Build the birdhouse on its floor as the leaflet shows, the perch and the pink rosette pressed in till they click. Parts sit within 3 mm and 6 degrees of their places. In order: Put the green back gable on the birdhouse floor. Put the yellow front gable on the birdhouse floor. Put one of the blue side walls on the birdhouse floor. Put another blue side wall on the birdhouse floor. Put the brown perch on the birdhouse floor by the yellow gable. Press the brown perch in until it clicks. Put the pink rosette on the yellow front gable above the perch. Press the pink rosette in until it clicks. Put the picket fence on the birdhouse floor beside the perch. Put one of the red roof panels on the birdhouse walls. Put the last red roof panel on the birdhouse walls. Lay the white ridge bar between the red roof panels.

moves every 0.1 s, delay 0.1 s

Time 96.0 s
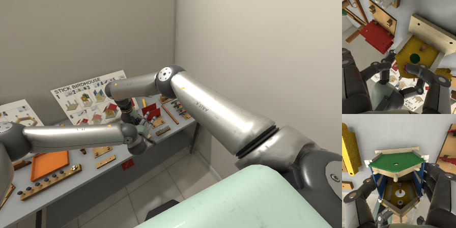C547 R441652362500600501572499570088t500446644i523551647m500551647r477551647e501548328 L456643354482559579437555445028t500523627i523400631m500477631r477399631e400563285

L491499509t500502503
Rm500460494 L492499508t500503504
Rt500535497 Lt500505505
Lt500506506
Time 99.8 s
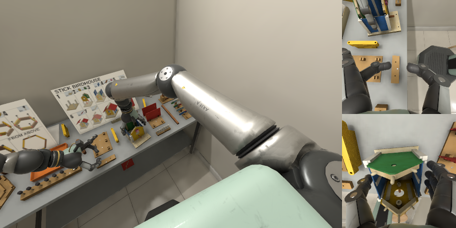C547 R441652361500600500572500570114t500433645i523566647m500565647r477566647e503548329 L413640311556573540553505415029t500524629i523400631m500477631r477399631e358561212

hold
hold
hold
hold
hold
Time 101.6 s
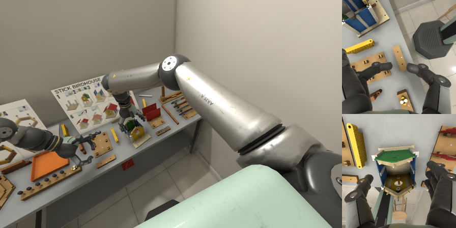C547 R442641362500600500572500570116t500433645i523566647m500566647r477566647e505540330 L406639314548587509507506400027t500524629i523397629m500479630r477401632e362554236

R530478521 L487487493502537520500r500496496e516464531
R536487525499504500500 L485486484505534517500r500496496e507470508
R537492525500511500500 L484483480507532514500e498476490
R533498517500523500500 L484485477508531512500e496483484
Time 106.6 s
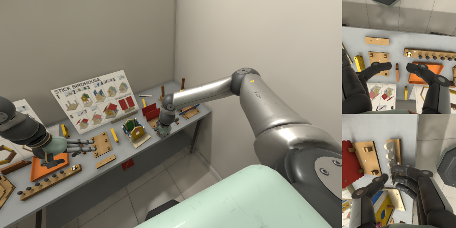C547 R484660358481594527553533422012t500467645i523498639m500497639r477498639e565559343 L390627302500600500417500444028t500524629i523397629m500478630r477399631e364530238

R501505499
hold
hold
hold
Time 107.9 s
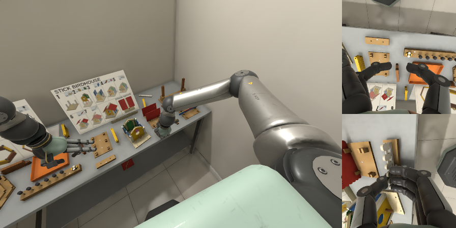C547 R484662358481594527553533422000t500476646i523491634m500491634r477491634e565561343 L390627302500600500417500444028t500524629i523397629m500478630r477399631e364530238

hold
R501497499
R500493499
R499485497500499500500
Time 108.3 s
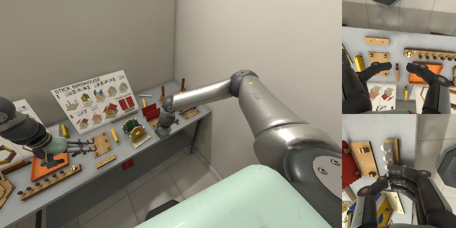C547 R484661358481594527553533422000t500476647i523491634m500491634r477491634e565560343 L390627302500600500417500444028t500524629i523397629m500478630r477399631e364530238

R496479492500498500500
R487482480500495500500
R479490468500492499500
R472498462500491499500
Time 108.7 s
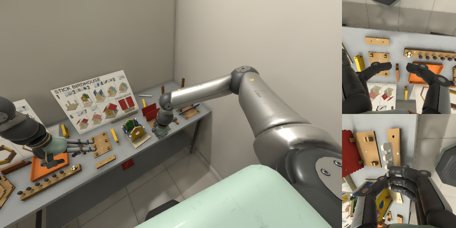C547 R480655352479594526557533425000t500476647i523491634m500491634r477491634e563557343 L390627302500600500417500444028t500524629i523397629m500478630r477399631e364530238

R467503462500491500500
R465507472500493500500e461505500
R465509484
R469510492500499500500
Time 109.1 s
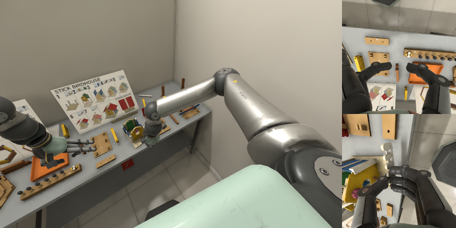C547 R466656339477594524566533432000t500476647i523491634m500491634r477491634e549559344 L390627302500600500417500444028t500524629i523397629m500478630r477399631e364530238

R476510496
R484507499
R492504500
R498501500
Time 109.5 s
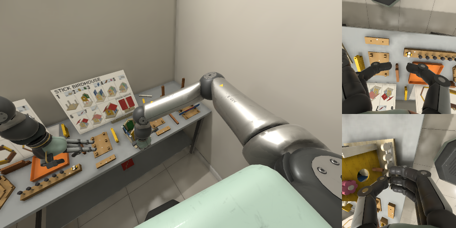C547 R456660338478595524566533432000t500477647i523491634m500491634r477491634e537562342 L390627302500600500417500444028t500524629i523397629m500478630r477399631e364530238

R500500499
hold
hold
R500499500501500501500
R499500500
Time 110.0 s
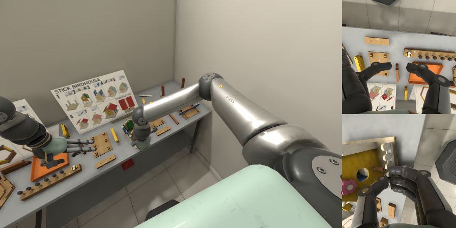C547 R455661337477594524566533432000t500477647i523491634m500491634r477491634e536563342 L390627302500600500417500444028t500524629i523397629m500478630r477399631e364530238

R498500500502499501500
R498500500502499501500
hold
hold
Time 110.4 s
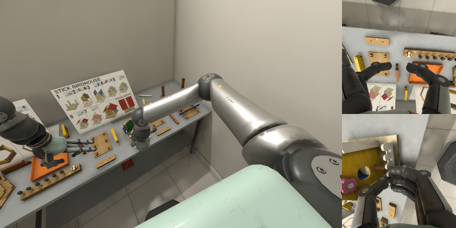C547 R454661338476594526566535434000t500477647i523491634m500491634r477491634e536563342 L390627302500600500417500444028t500524629i523397629m500478630r477399631e364530238

R501499499
hold
hold
R501501500
R502503500499501499500
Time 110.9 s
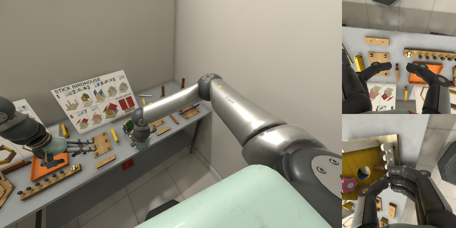C547 R454661338476593526566535434000t500477647i523491634m500491634r477491634e536563342 L390627302500600500417500444028t500524629i523397629m500478630r477399631e364530238

R502504500
R501504499
R501503499
hold
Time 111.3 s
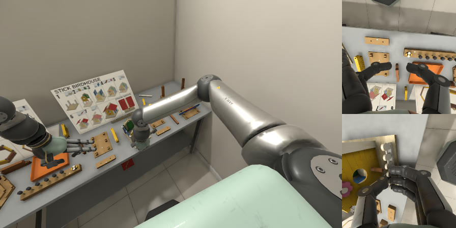C547 R454663338477594525566534433000t500476647i523491634m500491634r477491633e535564342 L390627302500600500417500444028t500524629i523397629m500478630r477399631e364530238

hold
Rt500493500i500504504m500504504r500505504
Rt500494499i500506504m500506504r500506504
Rt500495498i500507504m500507504r500506504
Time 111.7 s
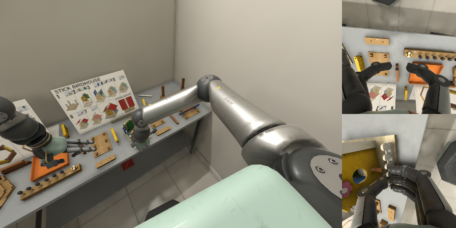C547 R454663338477594525566534433001t500474647i523492635m500493635r477493635e535564342 L390627302500600500417500444028t500524629i523397629m500478630r477399631e364530238

Rt500494499i500504503m500505503r500504503
Rt500495499m500502502r500502502
Rt500497500i500500501m500500501
Rt500499500
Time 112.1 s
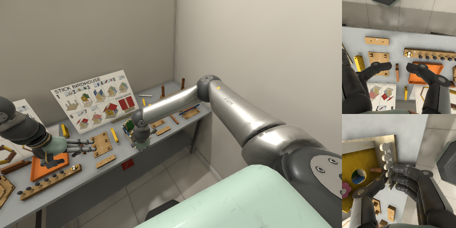C547 R454663338477594525566534433012t500468645i523498639m500498639r477498639e535564342 L390627302500600500417500444028t500524629i523397629m500478630r477399631e364530238

Rt500501500
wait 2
R501493499
R502486499
R506481497
R510479494
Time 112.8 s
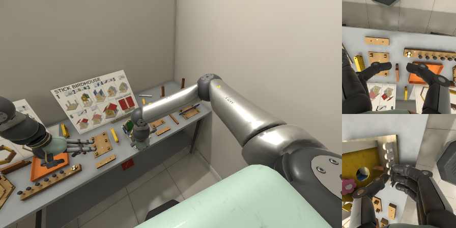C547 R454661338477594525566534433011t500468645i523497639m500498639r477498639e536563342 L390627302500600500417500444028t500524629i523397629m500478630r477399631e364530238

R516480492
R519484490
R514491493
hold
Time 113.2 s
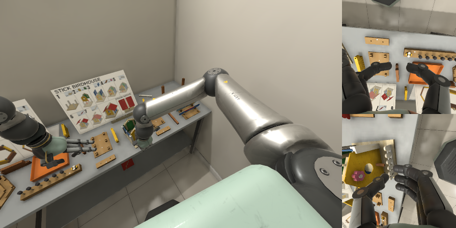C547 R460653335477594525566534433011t500469645i523497639m500498639r477498639e540558343 L390627302500600500417500444028t500524629i523397629m500478630r477399631e364530238

hold
hold
R509495502499506503500t500508499i500522507m500522507r500522507
R519490506497512507500t500504500i500528508m500524508r500528508
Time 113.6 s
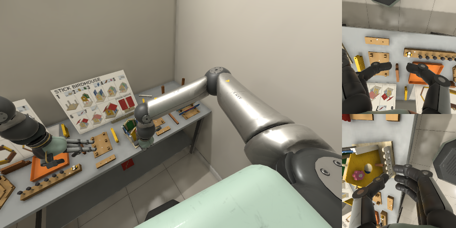C547 R461652334477594525566534433011t500469645i523497639m500498639r477498639e541558343 L390627302500600500417500444028t500524629i523397629m500478630r477399631e364530238

R531485511496520512500t500499500i500527506m500524506r500528506
R540481514495527516500t500493500i500520502m500520502r500519502
R541480518494531518500t500490500i500515500m500517500r500514500e567497492
R535481523494533519500t500489500i500513500m500516500r500513500
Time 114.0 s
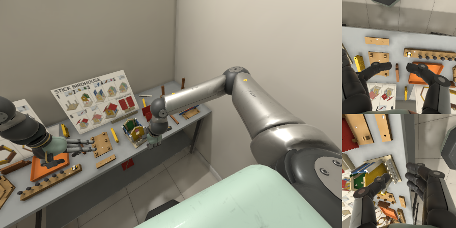C547 R473646339469591528538538416036t500470645i523526647m500524647r477527647e561558344 L390627302500600500417500444028t500524629i523397629m500478630r477399631e364530238

R525485531494535520500t500488500i500512500m500514500r500512500
R516490537494535521500t500488500i500512500m500513500r500512500
R511492541494536521500t500487500i500512500m500512500r500512500
R508493542494536521500t500487500i500512500m500512500r500512500
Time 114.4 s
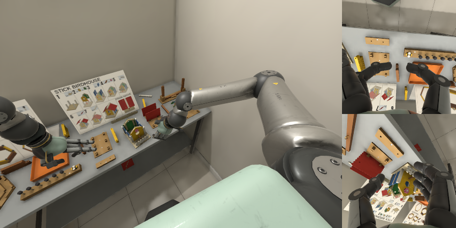C547 R483640352460584538480532407066t500458645i523541647m500542647r477541647e584559338 L390627302500600500417500444028t500524629i523397629m500478630r477399631e364530238

R504495540494533519500t500487500i500512500m500511500r500512500
R500498536495529517500t500487500i500512500m500511500r500512500e500507499
R491504531497522513500t500488500i500512500m500511500r500512500e489508504
R483510526498514508500t500487500i500512500m500512500r500511500
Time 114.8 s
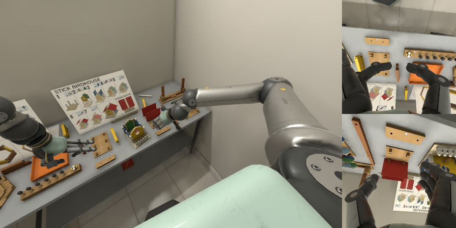C547 R485638370459576550432511428095t500443646i523556647m500556647r477556647e589563335 L390627302500600500417500444028t500524629i523397629m500478630r477399631e364530238

R478514523499509506500t500490500i500511500m500512500r500511500
R478514521499507505500t500490500i500510500m500510500r500509500
R483511515499505503500t500494500m500506500r500507500
R488507510500504502500t500494500i500503500
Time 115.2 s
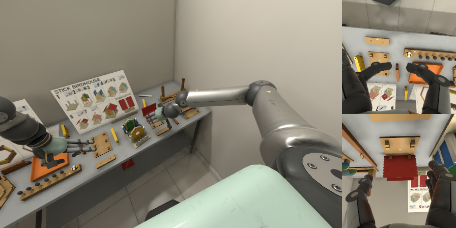C547 R477644381461574555419501441123t500430646i523571647m500571647r477570647e580568338 L390628302500600500417500444028t500524629i523397629m500478630r477399631e364530238

R494503504
hold
hold
hold
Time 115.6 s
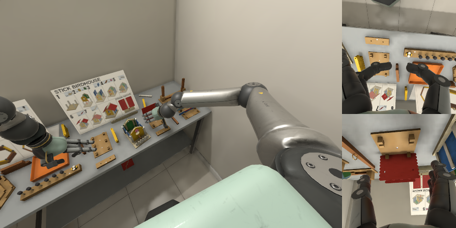C547 R473646384462573556417500444126t500424645i523574647m500574647r477574647e576570339 L390628302500600500417500444028t500524629i523397629m500478630r477399631e364530238

R498504503
R495509507
R493513510501500501500
R493515512
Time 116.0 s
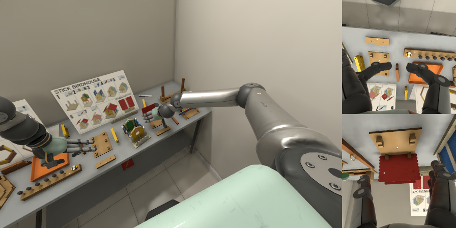C547 R472648385462573556417500444126t500424646i523574647m500574647r477574647e574571339 L390627302500600500417500444028t500524629i523397629m500478630r477399631e364530238

R493515511e486505502
R494512509501500500500
R495508507
R498507504
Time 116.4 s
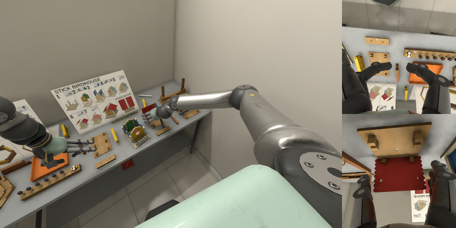C547 R468654390461572557417500444126t500424646i523574647m500574647r477574647e569573339 L390627302500600500417500444028t500524629i523397629m500478630r477399631e364530238

R499502502
hold
hold
hold
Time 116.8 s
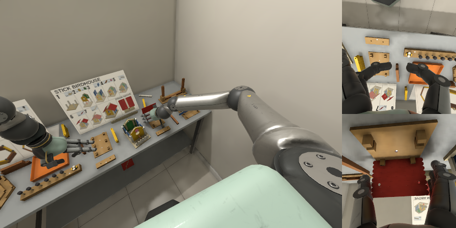C547 R468656392461572557417500444126t500424646i523574647m500574647r477574647e568574339 L390627302500600500417500444028t500524629i523397629m500478630r477399631e364530238

hold
Rt500498499m500502498
Rt500494496m500495501
Rt500496498m500492503
Rt500503501m500490503
Rt500507503m500492502
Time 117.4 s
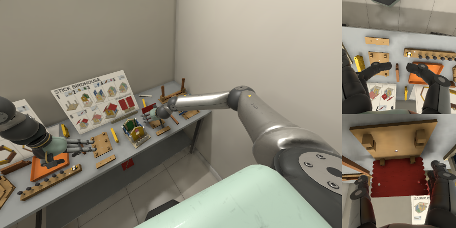C547 R468656392461572557417500444126t500420643i523574647m500569648r477574647e568574339 L390627302500600500417500444028t500524629i523397629m500478630r477399631e364530238

Rt500505503
Rt500505502m500496501
Rt500503501m500496501
Rt500500499m500496500
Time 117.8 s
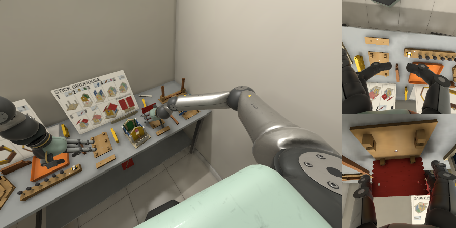C547 R468656392461572557417500444118t500427647i523574647m500562650r477574647e568574339 L390627302500600500417500444028t500524629i523397629m500478630r477399631e364530238

hold
Rm500498500
Rt500504501
Rt500507503
Rt500508503
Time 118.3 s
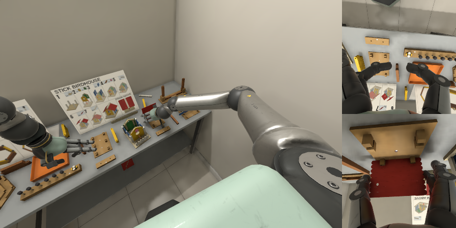C547 R468656392461572557417500444115t500427646i523574647m500559650r477574647e568574339 L390627302500600500417500444028t500524629i523397629m500478630r477399631e364530238

R501498499t500509503
R500494499
R500491500m500497500
R500490500t500504501m500495501
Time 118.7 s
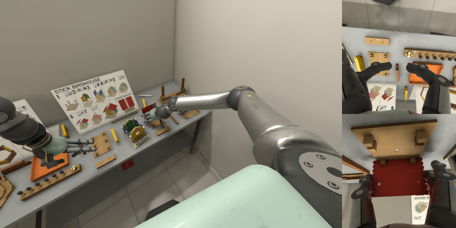C547 R468655392461572557417500444111t500433648i523574647m500562649r477574647e568574339 L390627302500600500417500444028t500524629i523397629m500478630r477399631e364530238

R501493499t500502501m500494501
R501495499
hold
hold
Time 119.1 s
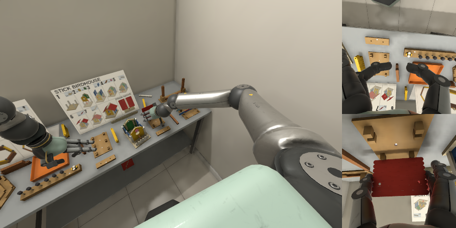C547 R468652392461572557417500444111t500433648i523574647m500562649r477574647e569573340 L390627302500600500417500444028t500524629i523397629m500478630r477399631e364530238

hold
R501495499
R501488499
R499477498499502500500
R497469496496505500500
